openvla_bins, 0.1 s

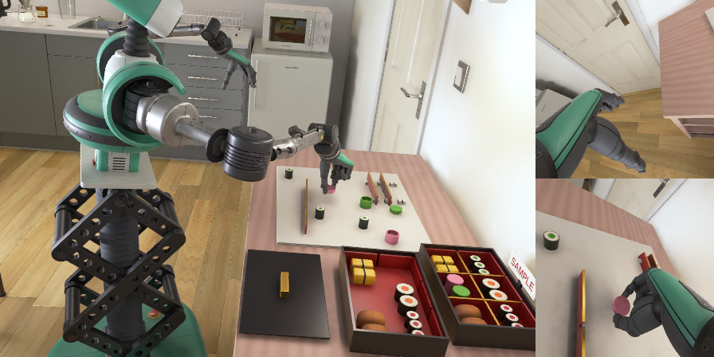R 179 24 1456, -7 90 43, 61 -31 73, 17, tips 15 24 124, 15 70 126, 6 43 67, -10 40 60, -21 40 54. L -103 -331 1795, -7 90 43, -87 16 -46, 96, tips 15 12 123, 21 -106 124, 4 -106 125, -13 -107 122, -28 -104 102. Base. Camera 689, 7 -90 -43

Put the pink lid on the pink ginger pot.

139 135 113 128 130 129 7 128 128 128 128 128 128 128 128 128 128 128 128 128 128 128 128 128 128 128 128 128 255 128 128 128 128 128 128 128 128 128 128 128 128 128 128 128 128 128 128
